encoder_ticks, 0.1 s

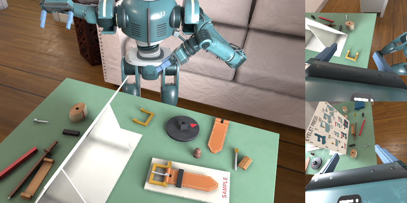R joints 78 108 -23 133 -79 88 43, 312 -398 397, 76 -11 -64, -18 -98 -5, 110. L joints 61 40 -37 113 -76 81 -48, 414 60 264, 1 -79 -62, -91 24 -32, 110. Torso joints 430. Base. Camera 1430 27 979, -74 0 -67, -1 100 0
2939,3272,1790,3557,1147,3047,2540,110,2747,2501,1628,3331,1180,2972,1503,110,430,0,0,2048

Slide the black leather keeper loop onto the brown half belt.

2939,3272,1791,3557,1147,3048,2541,110,2747,2501,1629,3331,1180,2972,1503,110,430,3,-22,2048
